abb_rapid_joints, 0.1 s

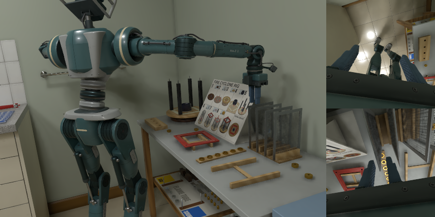R joints 100 111 -107 61 91 -82 -5, 139 -763 977, 1 0 -100, -70 -72 -1, 25. L joints 94 64 -69 121 -76 110 78, 359 266 1165, 0 0 -100, 30 -95 0, 91. Torso joints 476. Base. Camera -1091 -924 1251, 87 43 -23, 43 -90 -8
T_ROB_R: MoveAbsJ [99.9,110.9,-106.9,61.1,91.1,-81.5,-5.4], vmax, fine, tool0;
T_ROB_R: g_MoveTo 24.9;
T_ROB_L: MoveAbsJ [93.6,63.9,-69.0,121.3,-75.6,109.8,77.8], vmax, fine, tool0;
T_ROB_L: g_MoveTo 90.6;
Set_torso [475.7];
Set_base [0.0,0.0,0.0];

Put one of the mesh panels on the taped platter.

T_ROB_R: MoveAbsJ [99.9,110.8,-107.0,61.0,91.2,-81.5,-5.3], vmax, fine, tool0;
Set_base [0.0,0.1,0.0];
